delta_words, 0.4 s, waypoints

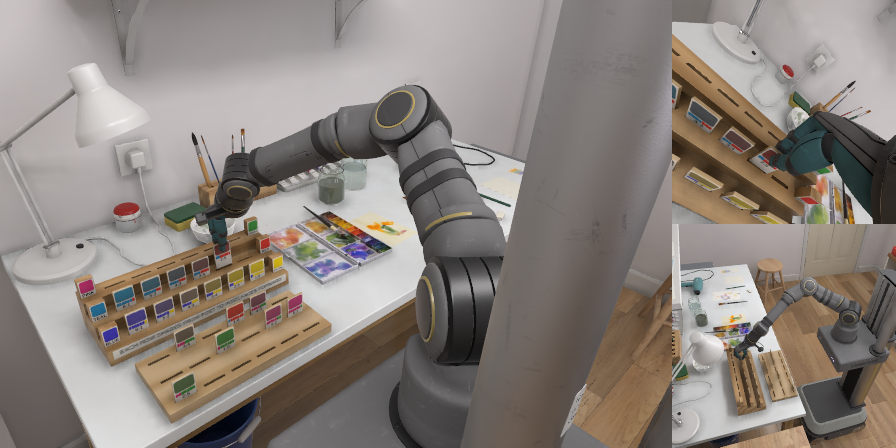R -220 522 832, 0 100 1, -57 -1 82, 0, tips 13 32 105, 18 43 106, 4 45 104. Base. Camera 634, 1 49 87, 100 -2 0

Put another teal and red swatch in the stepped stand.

R down 12 tipaway 0t504514495i499494497m500496498 B500500500
